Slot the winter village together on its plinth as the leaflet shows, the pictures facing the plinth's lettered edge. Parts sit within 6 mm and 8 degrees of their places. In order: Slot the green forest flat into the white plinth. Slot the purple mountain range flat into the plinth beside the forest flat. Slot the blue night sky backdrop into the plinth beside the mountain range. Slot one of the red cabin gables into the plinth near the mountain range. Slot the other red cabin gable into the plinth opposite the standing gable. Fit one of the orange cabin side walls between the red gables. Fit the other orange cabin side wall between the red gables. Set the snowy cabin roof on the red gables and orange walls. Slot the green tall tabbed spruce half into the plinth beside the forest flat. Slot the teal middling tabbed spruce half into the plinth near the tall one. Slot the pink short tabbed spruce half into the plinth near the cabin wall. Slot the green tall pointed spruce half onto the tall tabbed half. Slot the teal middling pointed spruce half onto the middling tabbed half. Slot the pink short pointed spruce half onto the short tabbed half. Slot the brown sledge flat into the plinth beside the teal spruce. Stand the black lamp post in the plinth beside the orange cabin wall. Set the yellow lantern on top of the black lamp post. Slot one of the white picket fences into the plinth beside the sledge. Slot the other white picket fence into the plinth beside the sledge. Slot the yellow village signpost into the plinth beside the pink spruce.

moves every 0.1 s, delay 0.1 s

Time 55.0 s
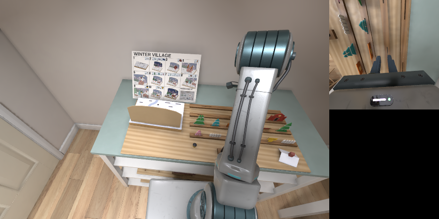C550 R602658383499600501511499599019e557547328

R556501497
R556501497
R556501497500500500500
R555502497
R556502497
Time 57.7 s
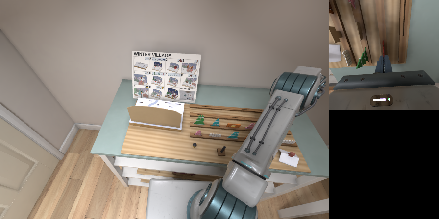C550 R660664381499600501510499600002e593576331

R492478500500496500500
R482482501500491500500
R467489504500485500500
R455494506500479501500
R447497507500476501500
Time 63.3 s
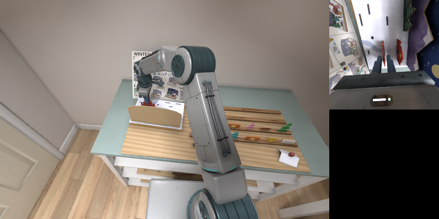C550 R474663400499600500484500401014e519560339

R508481498
R522475494
R536475491500499499500
R547482488499499498500
R551490487499499498500
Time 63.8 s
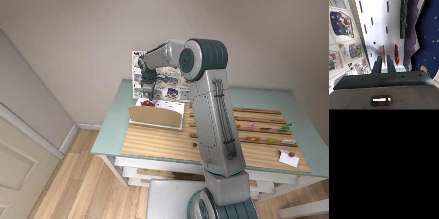C550 R485653398500600500485500401014e527550332

R553496486499499498500
R554497485
R555498485500499498500
R555498486500499498500
R554499486499499498500
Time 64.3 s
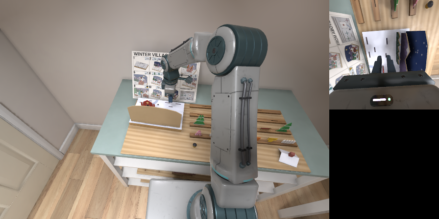C550 R513651390503600500486500401014e541541323

R554500486499500498500
R554501485499499497500
R553501485
R553503486500499498500
R554505485500499498500
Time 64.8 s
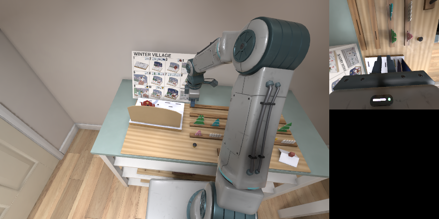C550 R542651383507600499488500401014e551536316

R554507485499499498500
R553509486499500498500
R552513486500500498500
R551517486500499498500
R550520486
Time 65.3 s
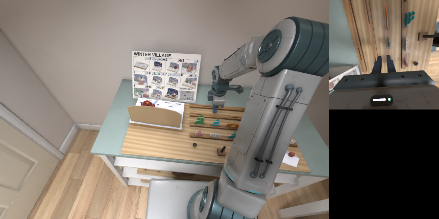C550 R570656376510599499489500401014e562537314

R548523487500499498500
R544524488
R538522489500499498500
R527518492
R516515495
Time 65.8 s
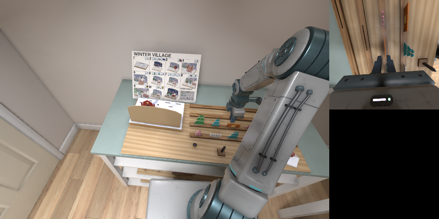C550 R593668370513599499491500400014e572543316

R507508498
hold
hold
R499500500
R499501501
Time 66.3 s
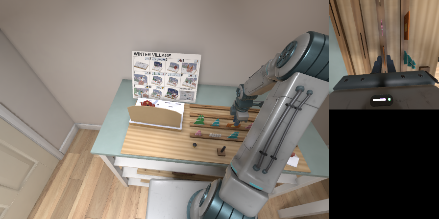C550 R596671369513599499491500400014e573544317

R499507500
R500513500
R500516500
R500515500
R500509500
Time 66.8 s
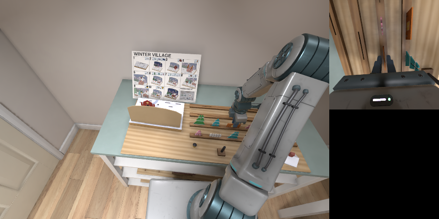C550 R595676369513599499491500400014e574547321

R500504500
hold
hold
R500500500499500500486
hold
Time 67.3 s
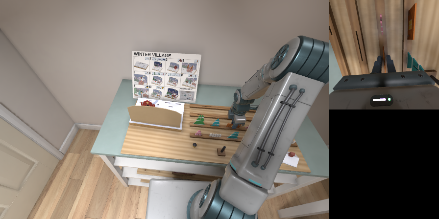C550 R595678369513599499491500400012e574548321

R500500500500500500500
hold
R500498500
R500490500
R498479501500501500500
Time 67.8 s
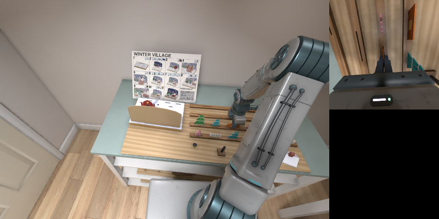C550 R595677369513599499491500400002e574547320

R492469504500502500500
R485465508500504500500
R473471514500510500500
R462481520500516500500
R455489524500519500500
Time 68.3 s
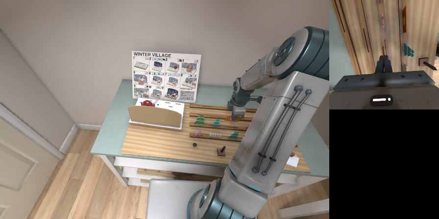C550 R587663374513599498480500402002e565540317

R452492525500519500500
R451493525500519500500
R450493525500519500500
R449493524500519500500
R449493522500519501500
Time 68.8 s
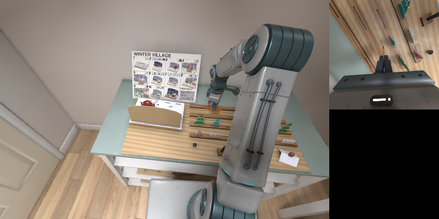C550 R561658386511599493447500415002e552543325

R448493519500519501500
R447493516500519500500
R446494513500519500500
R447494511500519500500
R448494509500519500500
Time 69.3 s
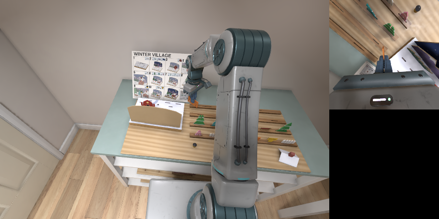C550 R533655395508599489421499438002e538547330

R447494507500520500500
R445494504501520500500
R445494502501519501500
R445494499500519501500
R444494499500519500500
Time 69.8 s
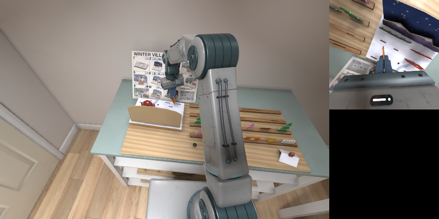C550 R504651397503599487405499470002e524550332

R444495498500519500500
R445496497500519500500
R449498497500519501500
R455502498501518501500
R463511499501514500500
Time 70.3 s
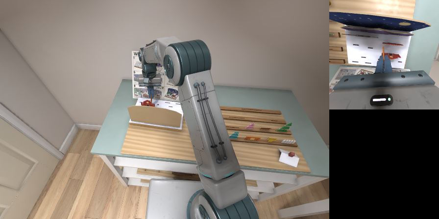C550 R476649395499599486400499505002e510555332

R471517499500509500500
R482520499
R492518500
R498511500
hold
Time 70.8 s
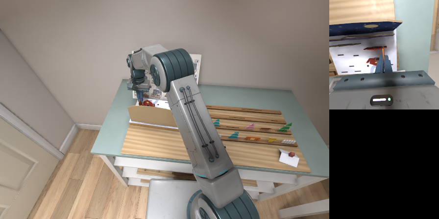C550 R465658395497599486401500516002e504561334

hold
hold
hold
R500501500
R500503499
R500505499
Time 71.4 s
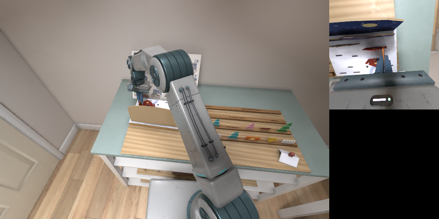C550 R465659395497599486401499516002e504562334

R500507500
R500507500
R500506500
R500507500
R500509500
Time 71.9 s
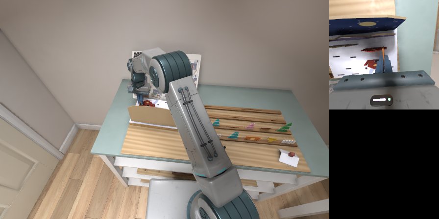C550 R465662395497599486401499516002e504563335

R500510500
R501511500
R501511500
R500512501
R500511501
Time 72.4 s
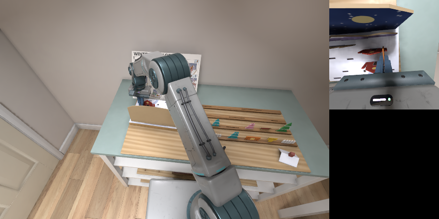C550 R465668395497599486401500516002e503566337

R500511500
R500508500
R500505500
hold
hold
R500502500500500500512
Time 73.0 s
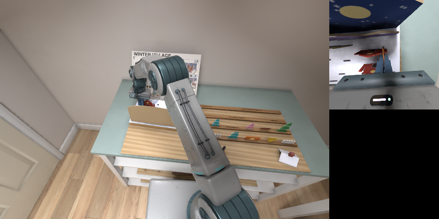C550 R465672395497599486401499516002e503568338

hold
hold
hold
R501494499
R501484500
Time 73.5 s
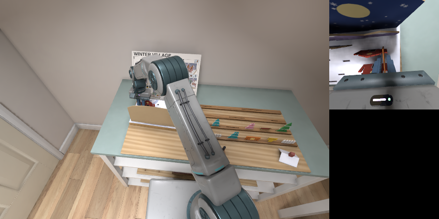C550 R465672395497599486401499516014e503568338

R507473500500499500500
R516465499500497500500
R529467497500493500500
R543475495500488500500
R552485495500484500500
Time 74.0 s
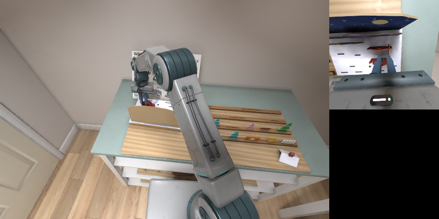C550 R474658394498599486400499508014e511556333

R556491495499483500500
R556494494499483500500
R556494494500483500500
R556494494500484500500
R557494494500484499500
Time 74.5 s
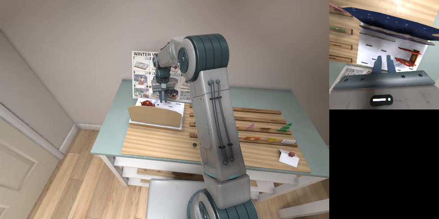C550 R503653392502599487403499477014e527547329

R557495493500483499500
R556496492500483500500
R556498490499483500500
R555499488500483499500
R555500486500482499500
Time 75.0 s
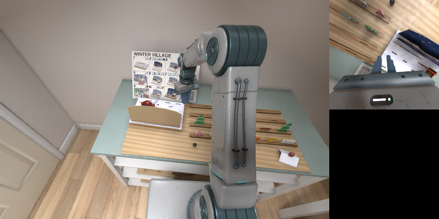C550 R533651388506599488414499449014e540541323

R554502485500482500500
R554504484500483500500
R553506482500484500500
R552507479500484499500
R551509478500484499500
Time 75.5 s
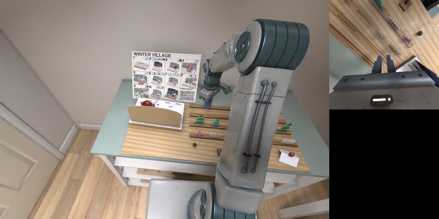C550 R561653379509599491434499425014e553537317

R549511476500484500500
R548513474500485500500
R547514472500485500500
R546515472500484500500
R545515471500484500500
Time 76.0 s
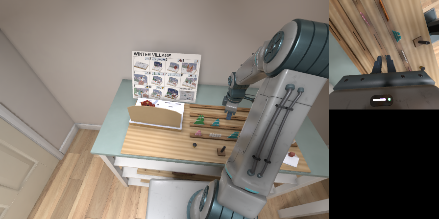C550 R587660366511599494458500409014e566537312

R546515471500484499500
R544516472500484499500
R541516474500483500500
R533514479500486500500
R522513486
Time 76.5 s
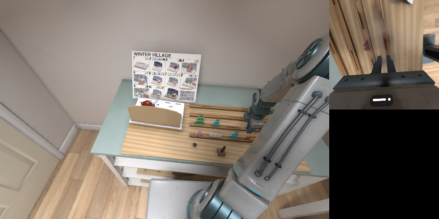C550 R610668352513599499487500401014e580540306

R512509493
R505504497
hold
hold
hold
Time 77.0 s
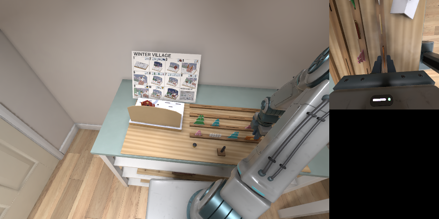C550 R615671349513599499490500400014e582541306

hold
R500507501
R500514501
R500516501
R500514500
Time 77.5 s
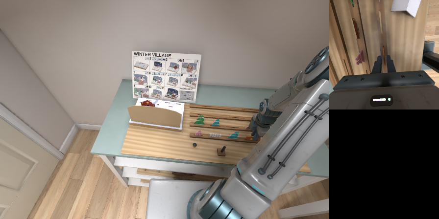C550 R615676349513599499490500400014e583544309

R500509500
R500504501
R500501500
hold
R500500500500500500486
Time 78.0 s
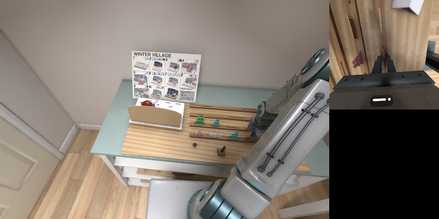C550 R615678349513599499490500400014e584545311

hold
hold
hold
R500498500
R500490500
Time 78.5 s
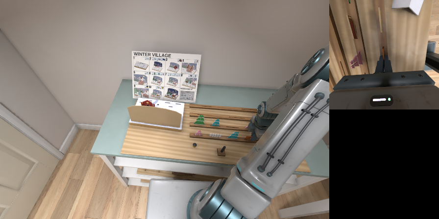C550 R615678349513599499490500400002e584545310

R499478501
R494466505
R487460510500501500500
R477466517499508500500
R469476524499515500500
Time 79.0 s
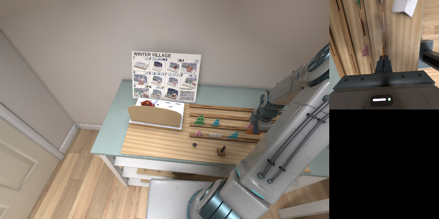C550 R609662354513599498486500401002e576537304

R462488530500518500500
R458495533500518500500
R456498534500518500500
R455499534500518500500
R454499533500518501500
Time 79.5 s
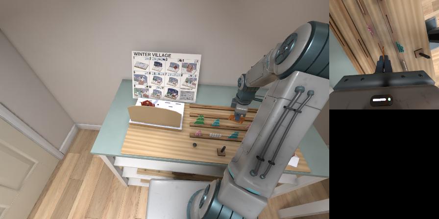C550 R587658370512599493454500411002e564538314

R454499532500518501500
R453499531500518500500
R451499528500518500500
R449499525501519500500
R448498523501519500500
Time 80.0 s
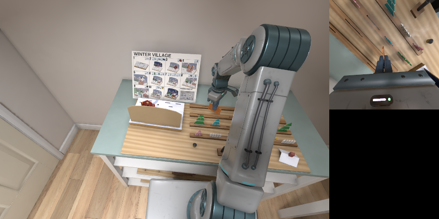C550 R562658385509599490427499431002e552543324

R447499520500519500500
R446499516500519500500
R445499512500518501500
R444499510500518501500
R444499507500518500500
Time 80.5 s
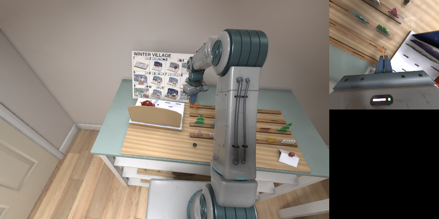C550 R533657393504599487408499460002e538547330

R443500503500518500500
R443499500501518500500
R443499499501518500500
R443499499500518501500
R444500499500518501500
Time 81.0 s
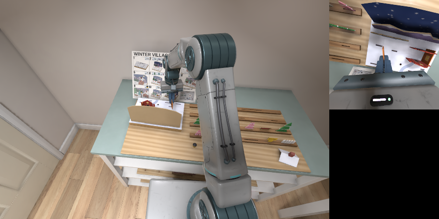C550 R502657393500599486400499492002e523550331

R449500499500519500500
R455501499500518500500
R466504499500511501500
R478505500500504501500
R490504500
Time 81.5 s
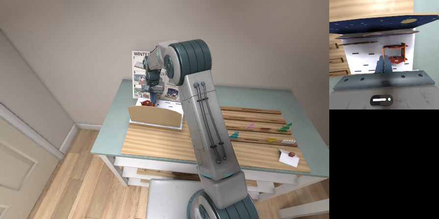C550 R481658393497599486401499516002e513554332

hold
hold
hold
R500501500
R500503500500500499500
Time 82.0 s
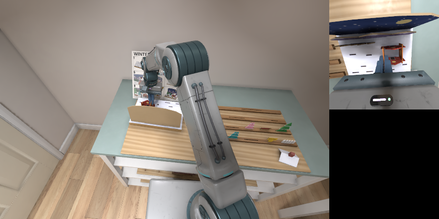C550 R481659393496599486401499516002e513555332

R500505499
R500506500
R500506500
R500506500
R500507500
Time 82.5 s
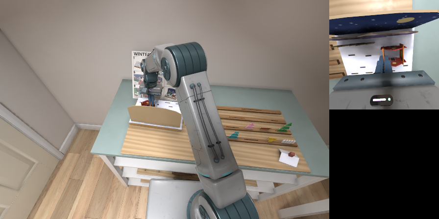C550 R480662392497599486401500516002e512556333

R500509500
R500510500
R500511500
R500512500
R501512500
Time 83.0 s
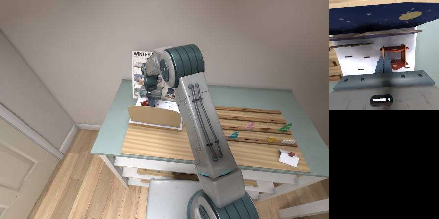C550 R480667393497599486401500516002e511559335

R501511500
R500510500
R500508500
R500505500
hold
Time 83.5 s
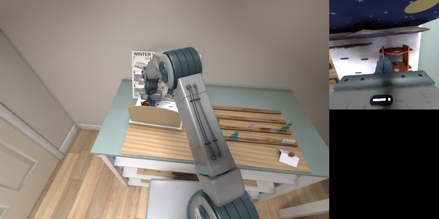C550 R481672393497599486401500516002e511561336

R500501500
hold
hold
R500501500500500500512
hold
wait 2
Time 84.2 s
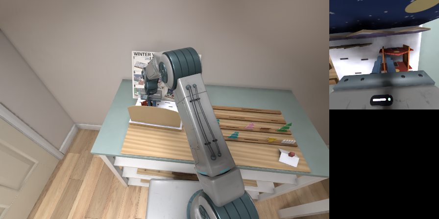C550 R480672393497599486401500516014e510561336

R500494499
R501484500
R504473499500500500516
R511467497
R523470492500501500500
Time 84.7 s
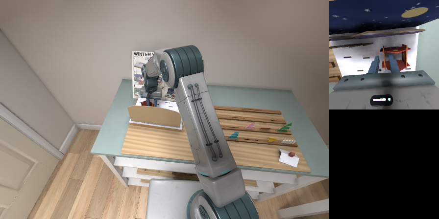C550 R482664392497599486401500516030e513555333

R537479487501502500500
R547488483501502500500
R551492481501502500500
R553493481501502500500
R553493481501502499500
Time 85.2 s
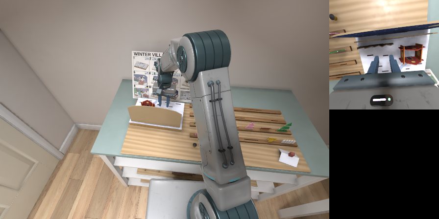C550 R503656385497599488402499519030e525542324

R553494481501502499500
R553495481501502499500
R554495481501503500500
R553496480
R553498480500502499500
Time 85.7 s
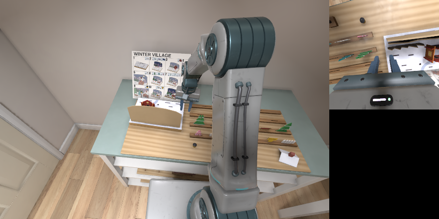C550 R532653375497600491403499523030e537535315

R553500480501502499500
R553501480501502499500
R553501479501502500500
R552502479501502500500
R552503478501503499500
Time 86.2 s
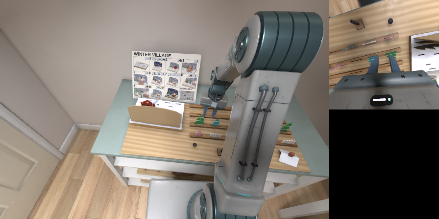C550 R560653364497600493404499526030e548531309

R552504478501503499500
R552505479501502499500
R552506479501502499500
R552507478501503499500
R552508477
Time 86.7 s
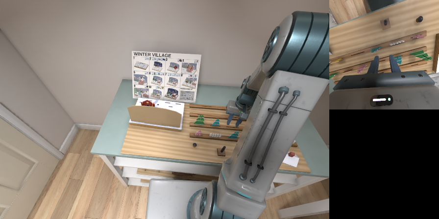C550 R587656353498600495405499531030e559532306

R552508478501502500500
R551509478501502500500
R551508478501503499500
R551509478501502499500
R552509478501502499500
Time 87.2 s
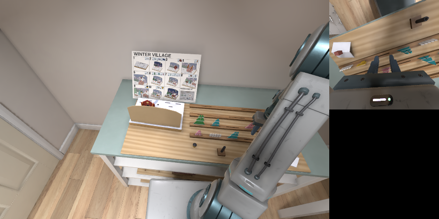C550 R615660342498600497406499535030e574536305

R552509478501502499500
R551509478501503499500
R549509479501503499500
R546510480501502499500
R538510483501502500500
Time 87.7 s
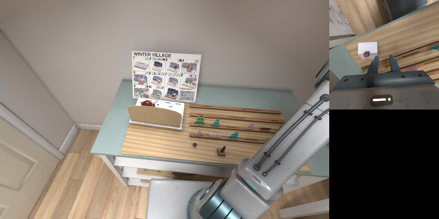C550 R642665331499600499408499539030e590544303

R526510488501501500500
R514507494
R505503498
R501500500
hold
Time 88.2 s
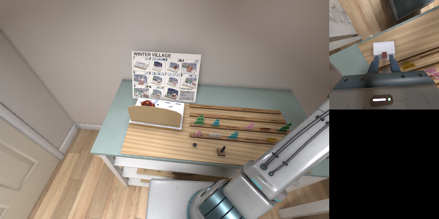C550 R652669327499600501408499540030e596548301

hold
hold
R499507500
R499514500
R499517500
R500515500
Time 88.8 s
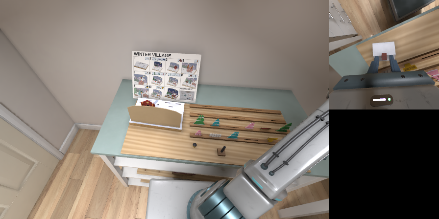C550 R651673327499600501408499540030e597550302

R500509500
R500504501
hold
hold
R500500500500500500470
